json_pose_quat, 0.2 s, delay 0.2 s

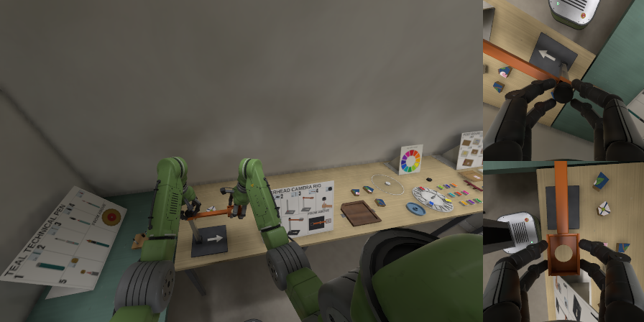R 525 -125 268, 4 26 -97, 99 -16 0, 46, tips 18 -31 146, 18 31 146, -18 31 146, -18 -31 146. L 556 74 297, -1 0 -100, -33 95 1, 23, tips 19 19 146, 18 -20 146, -18 -19 146, -18 20 147. Base. Camera 116 -26 914, 73 -23 -64, -30 -95 0
{"right": {"position": [0.525, -0.125, 0.268], "rotation": [0.086, -0.755, -0.642, -0.098], "gripper": 0.046, "thumb": [0.018, -0.031, 0.146], "index": [0.018, 0.031, 0.146], "middle": [-0.018, 0.031, 0.146], "ring": [-0.018, -0.031, 0.146]}, "left": {"position": [0.556, 0.074, 0.297], "rotation": [0.003, 0.165, -0.986, -0.003], "gripper": 0.023, "thumb": [0.019, 0.019, 0.146], "index": [0.018, -0.020, 0.146], "middle": [-0.018, -0.019, 0.146], "ring": [-0.018, 0.020, 0.147]}, "base": [0.000, 0.000, 0.000]}

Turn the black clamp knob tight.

{"right": {"gripper": 0.031, "thumb": [0.018, -0.021, 0.144], "index": [0.018, 0.017, 0.143], "middle": [-0.018, 0.018, 0.143], "ring": [-0.018, -0.018, 0.143]}, "left": {"position": [0.557, 0.074, 0.297], "rotation": [0.001, 0.607, -0.795, -0.002]}}
